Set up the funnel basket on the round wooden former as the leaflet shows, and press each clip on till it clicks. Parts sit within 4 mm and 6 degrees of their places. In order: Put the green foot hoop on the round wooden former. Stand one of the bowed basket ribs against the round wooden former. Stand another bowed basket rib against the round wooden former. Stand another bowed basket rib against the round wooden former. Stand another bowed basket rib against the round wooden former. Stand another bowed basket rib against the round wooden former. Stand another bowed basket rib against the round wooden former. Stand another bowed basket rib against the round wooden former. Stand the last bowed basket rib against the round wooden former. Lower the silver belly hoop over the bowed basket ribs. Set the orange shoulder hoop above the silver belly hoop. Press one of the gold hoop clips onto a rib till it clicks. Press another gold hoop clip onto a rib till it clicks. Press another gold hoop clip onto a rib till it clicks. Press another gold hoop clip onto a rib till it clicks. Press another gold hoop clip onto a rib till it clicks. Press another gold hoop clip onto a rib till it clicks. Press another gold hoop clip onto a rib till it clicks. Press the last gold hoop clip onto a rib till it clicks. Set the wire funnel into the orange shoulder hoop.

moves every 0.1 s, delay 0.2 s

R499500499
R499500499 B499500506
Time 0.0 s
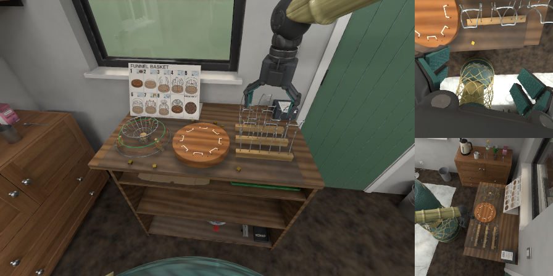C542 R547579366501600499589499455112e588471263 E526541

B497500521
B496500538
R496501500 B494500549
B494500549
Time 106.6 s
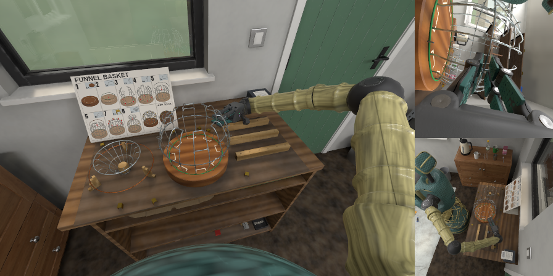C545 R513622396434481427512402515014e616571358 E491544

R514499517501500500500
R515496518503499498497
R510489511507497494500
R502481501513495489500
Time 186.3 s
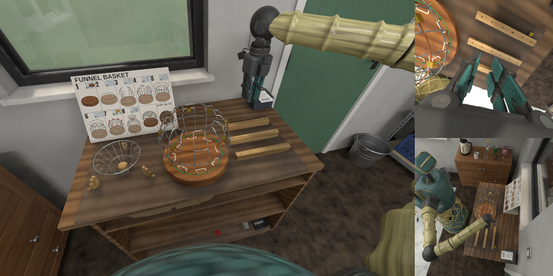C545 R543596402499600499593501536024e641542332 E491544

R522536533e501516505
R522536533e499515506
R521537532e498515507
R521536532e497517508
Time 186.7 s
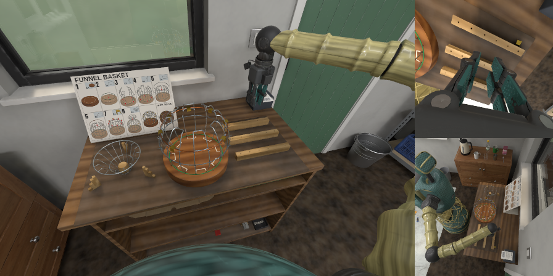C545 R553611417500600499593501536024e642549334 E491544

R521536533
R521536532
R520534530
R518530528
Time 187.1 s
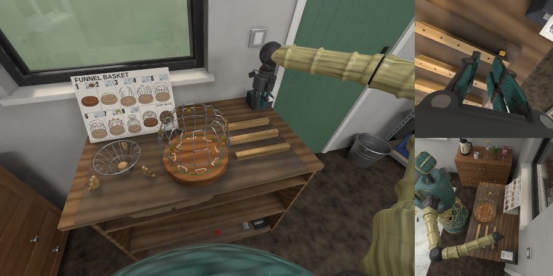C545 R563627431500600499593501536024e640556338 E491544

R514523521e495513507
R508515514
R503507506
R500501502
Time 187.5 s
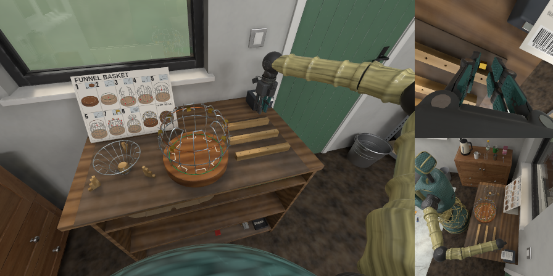C545 R571639441500600499593501536024e637562342 E491544

hold
R499500499501500500500
hold
hold
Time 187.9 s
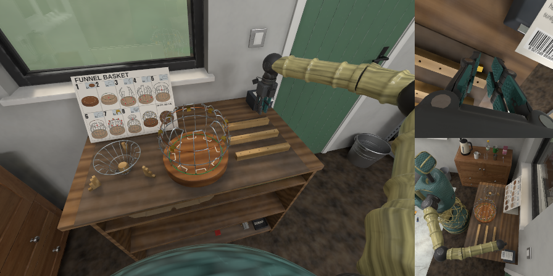C545 R571640442500600500593500536024e636563343 E491544

hold
hold
R499499500
hold
hold
R499499499
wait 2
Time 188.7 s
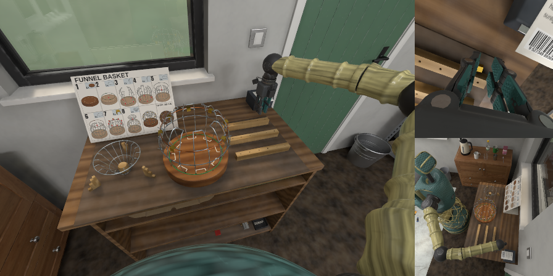C545 R571640442500600500593500536024e637563343 E491544

R498505500
R497511500
R497517500
R498519500
R499517499
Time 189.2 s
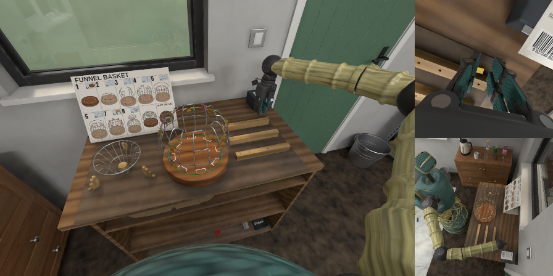C545 R571642442500600500593500536024e636563343 E491544

R499512499e500506501
R499506499e500505501
Re500504501
hold
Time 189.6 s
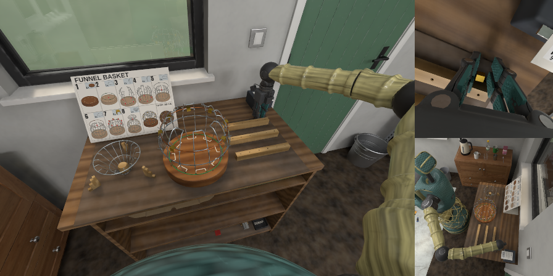C545 R570649442500600500593500536024e635566344 E491544

R500499500500500500476
R500499500
hold
hold
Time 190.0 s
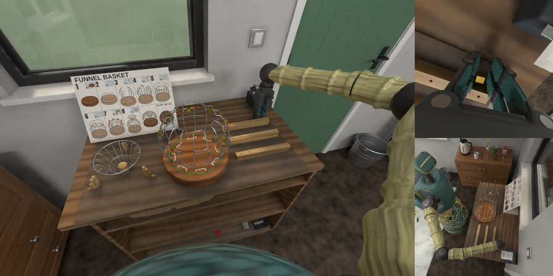C545 R570650442500600500593500536023e636566344 E491544

hold
hold
R498496500500496499500
R497492501500491499500
R495493503500484500500
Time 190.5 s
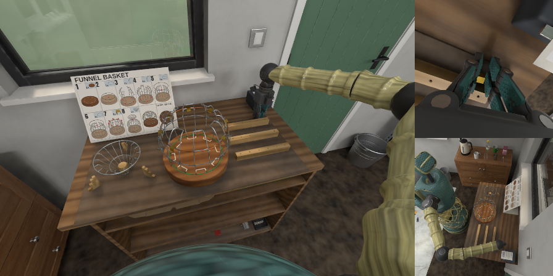C545 R570650442500600500593500537015e636566344 E491544

R493498504500478500500
R493500505500475500500e494503505
R493501505501476500500e495505505
R495503503501482500500
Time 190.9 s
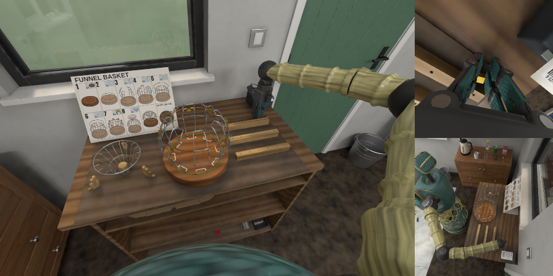C545 R568648444500600500580500560015e634565345 E491544

R497505502500489500500
R498505501500495500500
R499502500
hold
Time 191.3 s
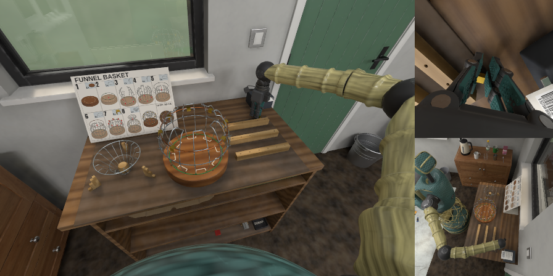C545 R566649445500600500564500577015e632567347 E491544

hold
R499500499500500500510
R499500500500500500509
R500499500
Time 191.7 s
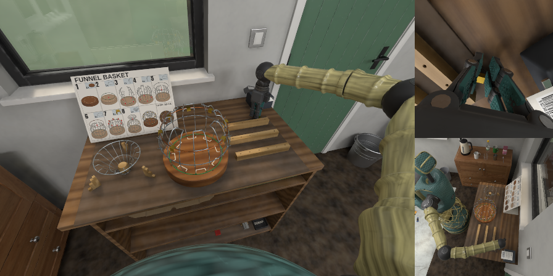C545 R566650445500600500563500578015e632567347 E491544

hold
R500498499
R499492499500501500500
R500485500500503500500
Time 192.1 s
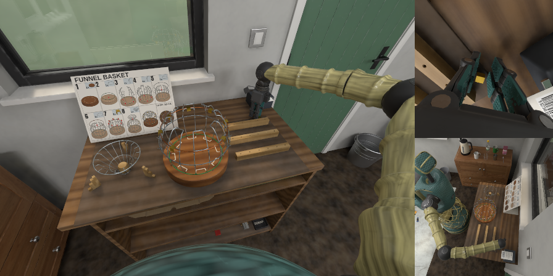C545 R566650445500600500563500578024e632567347 E491544

R501485500501511500497
R503489499501521501500e505497496
R504493499501528502500e507501495
R505495500502531502500e506497495
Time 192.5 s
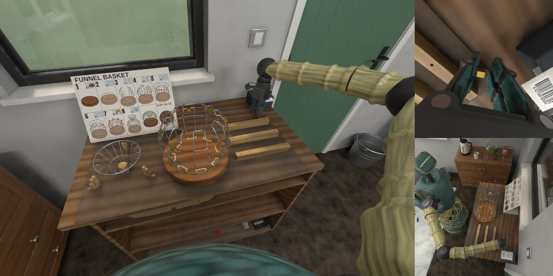C545 R567645445500600501572499569022e633565346 E491544

R504496499502532501500e505495495
R504495499502532501500e505498496
R504494499502532500500e505497495
R505496499502533500500e504496496
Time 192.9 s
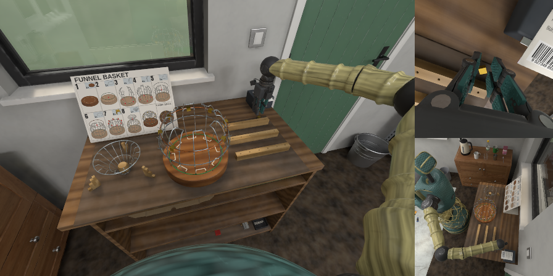C545 R569642445499600504595500530021e635563344 E491544

R505496499503533500500
R505495499503532500500
R504495499502532500500e500495499
R504495500502531499500e499496500
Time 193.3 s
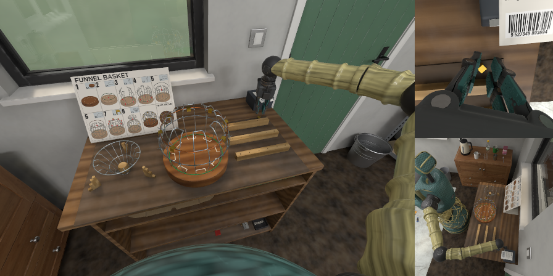C545 R572641445502600508598500481021e637562342 E491544

R504497500501526499500e498497501
R503497499501520499500e498496501
R501498499501511499500
hold
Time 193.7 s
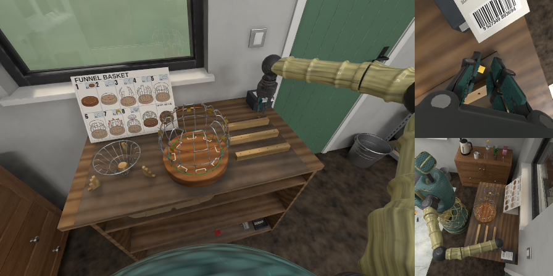C545 R574639445507599509582500442021e637560342 E491544

hold
R500499500500500500500
R500500499
R500505500
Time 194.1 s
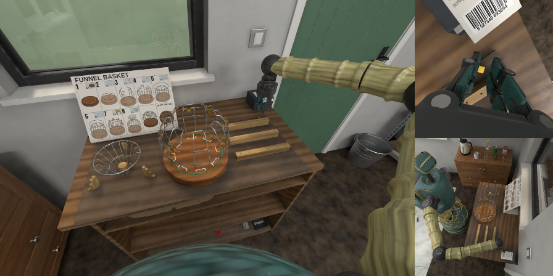C545 R574639445508599510578500437021e637559342 E491544

R500511500
R501516501
R501519502
R501517501e499510503
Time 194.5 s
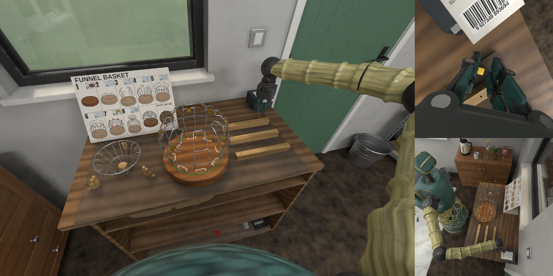C545 R574642445508599510578500437021e637560342 E491544

R501513500500500500479
R501506500
R499501500
hold
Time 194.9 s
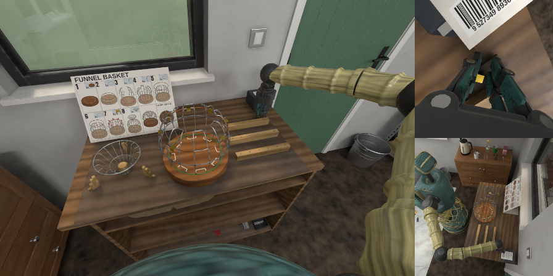C545 R575649445508599509578500437014e636563343 E491544

R499498499
R500491499
R499481498500499500500
R495471492500495500500
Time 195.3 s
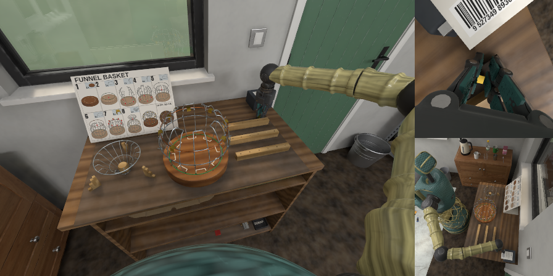C545 R575649445508599509578500437014e636563343 E491544

R491466484500490500500e509489490
R486467473499484500500e514490485
R482471464499478500500e516491483
R479472459500475500500e517490481
